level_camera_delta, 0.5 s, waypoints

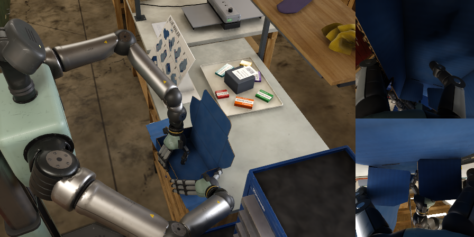R 65 1181 826, -37 46 81, -91 -1 -41, 126, tips 0 -103 124, 23 102 129, 0 102 129, -23 103 128. L -23 1196 901, -6 94 -34, 89 20 40, 65, tips 0 42 145, 23 -41 146, 0 -41 147, -23 -40 146. Base. Camera 1225, 0 72 70, 100 1 0

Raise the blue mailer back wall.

R500512495500496499500t500501501i500500500m500500500r500498502 L499512501499500504510t500510501i500501500m500501500r500507500 B500500500
